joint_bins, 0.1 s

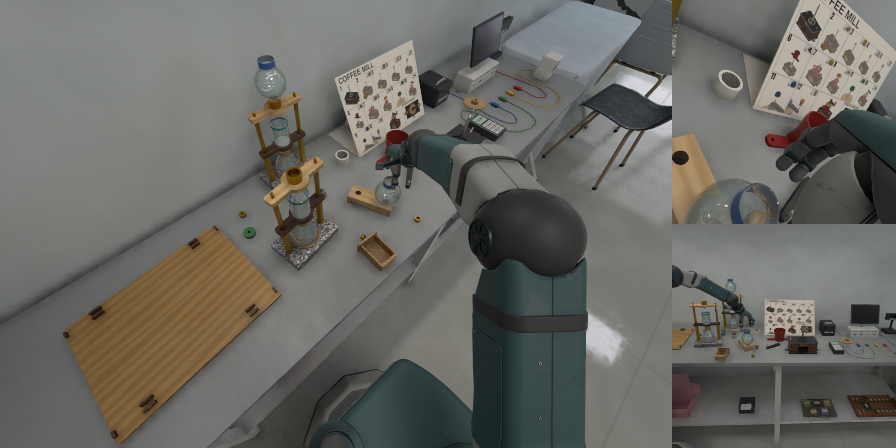R joints -52 46 77 20 0, 485 559 171, 0 0 -100, 62 78 0, 64, tips 15 7 125, 22 86 126, 4 86 125. Torso joints 629. Base. Head 50 57. Camera -15 227 788, 35 42 -84, 77 -64 0

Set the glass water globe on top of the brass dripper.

128 131 128 125 128 170 128 128 128 128 128 128 128 128 128 128 128 128 128 128 128
